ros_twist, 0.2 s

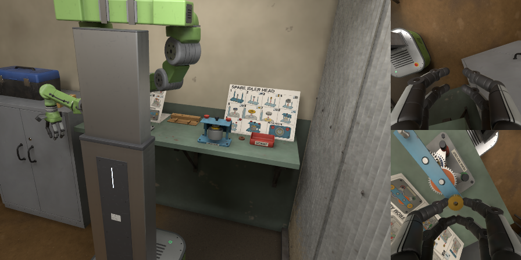R 411 271 139, 0 1 -100, -83 56 1, 22, tips 18 -19 146, 18 19 146, -18 5 141, -18 -5 141. L 146 571 -11, 0 0 -100, 34 94 0, 24, tips 19 20 146, 18 -20 147, -18 -20 147, -18 19 147. Base. Camera -987 -561 626, 89 25 -37, 28 -96 4

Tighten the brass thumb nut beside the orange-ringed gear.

right_twist: {linear: {x: 0.022, y: -0.027, z: 0.000}, angular: {x: -0.01, y: 0.01, z: -2.05}}
right_gripper: {position: 0.007}
right_thumb: {thumb_x: 0.000, thumb_y: 0.000, thumb_z: 0.000}
right_index: {index_x: 0.000, index_y: 0.000, index_z: 0.000}
right_middle: {middle_x: 0.000, middle_y: 0.000, middle_z: 0.000}
right_ring: {ring_x: 0.000, ring_y: 0.000, ring_z: 0.000}
left_twist: {linear: {x: 0.000, y: 0.000, z: 0.000}, angular: {x: 0.00, y: 0.00, z: 0.00}}
left_gripper: {position: 0.023}
left_thumb: {thumb_x: 0.000, thumb_y: 0.000, thumb_z: 0.000}
left_index: {index_x: 0.000, index_y: 0.000, index_z: 0.000}
left_middle: {middle_x: 0.000, middle_y: 0.000, middle_z: 0.000}
left_ring: {ring_x: 0.000, ring_y: 0.000, ring_z: 0.000}
cmd_vel: {linear: {x: 0.000, y: 0.000}, angular: {z: 0.00}}
